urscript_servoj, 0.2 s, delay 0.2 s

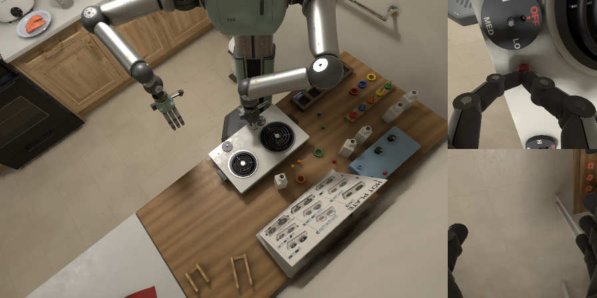R joints 94 70 -111 124 -75 -8 104, 386 -343 183, 0 0 -100, 78 62 0, 115, tips 0 -67 145, 23 66 147, 0 66 147, -23 66 147. L joints 87 11 -120 111 -62 -13 37, 368 30 93, 1 0 -100, 87 49 1, 0, tips 0 8 145, 23 -103 128, 0 -7 145, -23 -104 128. Torso joints 914. Base. Camera 964 121 1204, -38 -17 -91, -13 98 -13
servoj([1.6398, 1.2273, -1.9298, 2.1721, -1.3113, -0.1459, 1.8186]) # right
rq_move(23) # right
set_thumb([0.000, -0.067, 0.145]) # right
set_index([0.023, 0.066, 0.147]) # right
set_middle([0.000, 0.066, 0.147]) # right
set_ring([-0.023, 0.066, 0.147]) # right
servoj([1.5251, 0.1861, -2.0938, 1.9316, -1.0837, -0.2280, 0.6488]) # left
rq_move(255) # left
set_thumb([0.000, 0.008, 0.145]) # left
set_index([0.023, -0.103, 0.128]) # left
set_middle([0.000, -0.007, 0.145]) # left
set_ring([-0.023, -0.104, 0.128]) # left
set_torso([0.914])
set_base([0.000, 0.000, 0.0000])

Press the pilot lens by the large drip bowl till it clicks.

servoj([1.6470, 1.2355, -1.9262, 2.1850, -1.3194, -0.1435, 1.8239]) # right
set_index([0.023, 0.065, 0.147]) # right
set_ring([-0.023, 0.065, 0.147]) # right
servoj([1.5498, 0.1094, -2.0857, 1.8459, -1.1566, -0.0678, 0.6638]) # left
set_thumb([0.000, 0.006, 0.143]) # left
set_index([0.023, -0.104, 0.128]) # left
set_middle([0.000, -0.004, 0.143]) # left
set_torso([0.912])
set_base([0.000, 0.000, -0.0007])
